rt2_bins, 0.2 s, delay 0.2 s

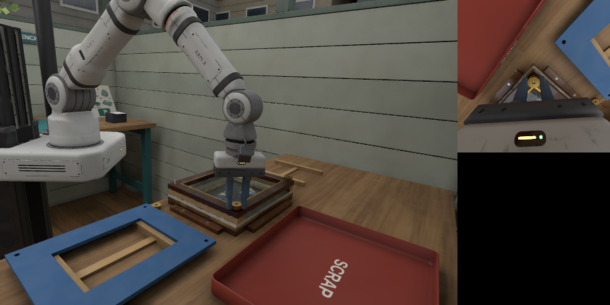R 555 -332 78, 0 0 -100, -100 -4 0, 23. Base. Camera 466 -892 351, 11 96 -26, 99 -10 5

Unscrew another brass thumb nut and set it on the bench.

0 128 128 128 128 128 214 214 128 128 128
